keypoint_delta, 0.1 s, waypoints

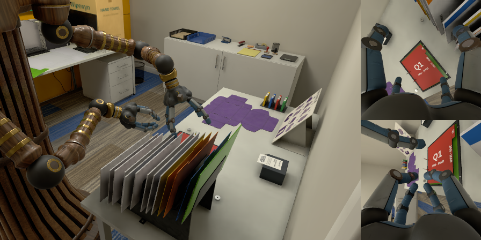R -90 683 1079, 90 36 24, -42 85 33, 28, tips 0 -23 179, 24 0 179, 0 24 179, -24 -1 178. L 68 615 963, 41 88 -26, -53 0 -85, 195, tips 0 109 179, 110 0 179, 0 -110 179, -110 0 179. Base. Camera 896, 3 53 85, 100 -6 0

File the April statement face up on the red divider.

R493476481497495514503490506t500500499i500500500m500500500r500500500 L496500490500500500501500500t500501500i500500500m500500500r500500500 B500501500
